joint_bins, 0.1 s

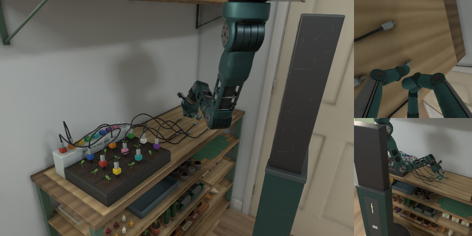R joints 52 14 92 19 -74 82, 385 -415 926, 4 -64 -77, -84 -44 32, 17, tips 0 -16 153, -11 -6 132, -19 11 152. Torso joints 774. Base. Camera -101 779 1476, 41 -82 -41, -89 -46 3

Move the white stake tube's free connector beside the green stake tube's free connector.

128 128 123 129 132 126 29 128 128 128 128 128 128 128 128 128 128 128 128 128
